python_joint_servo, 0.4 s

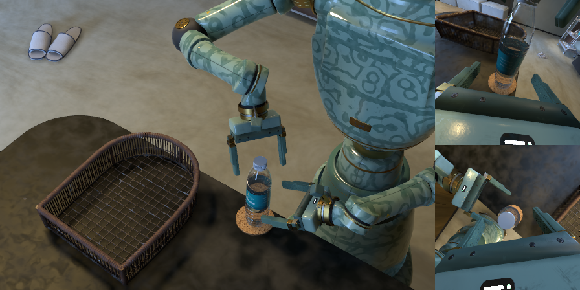R joints 62 45 -61 125 -147 98 -10, 438 -120 965, 27 33 -91, 78 -63 0, 103. L joints 17 4 -25 91 92 -74 131, 433 -68 858, 12 -94 -32, -99 -13 0, 110. Torso joints 334. Camera 1366 423 2164, -56 -40 -73, -58 82 -1
right.servo_j([1.077, 0.791, -1.068, 2.190, -2.571, 1.710, -0.181])
right.gripper.move(0.103)
left.servo_j([0.298, 0.061, -0.438, 1.590, 1.603, -1.288, 2.289])
left.gripper.move(0.110)
torso.move(0.334)

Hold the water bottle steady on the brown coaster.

right.servo_j([1.426, 0.600, -1.291, 1.958, -2.487, 2.135, -0.319])
left.servo_j([0.298, 0.062, -0.438, 1.591, 1.604, -1.289, 2.289])
